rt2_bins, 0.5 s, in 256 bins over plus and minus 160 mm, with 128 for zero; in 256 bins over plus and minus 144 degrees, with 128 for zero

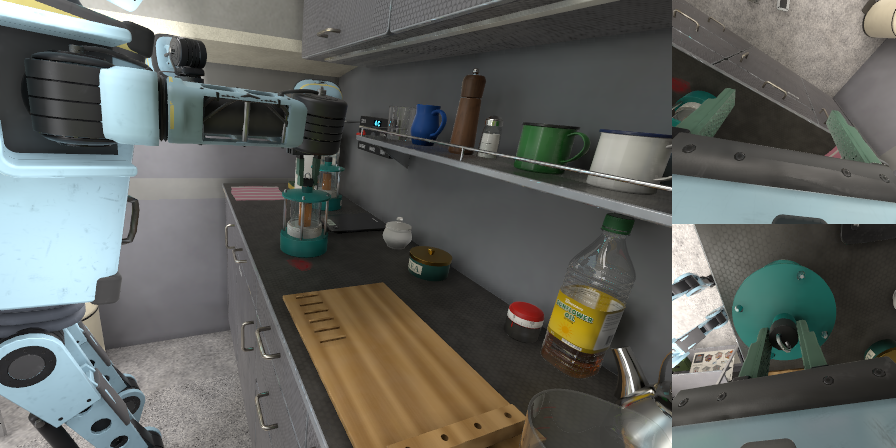R 526 -62 200, 0 0 -100, 97 -23 0, 31. L 310 179 288, 0 0 -100, 0 100 0, 110. Base. Camera -44 -810 402, 64 70 -32, 75 -65 8

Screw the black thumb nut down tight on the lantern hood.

0 128 128 128 128 128 150 148 128 128 128 128 128 128 0 128 128 128
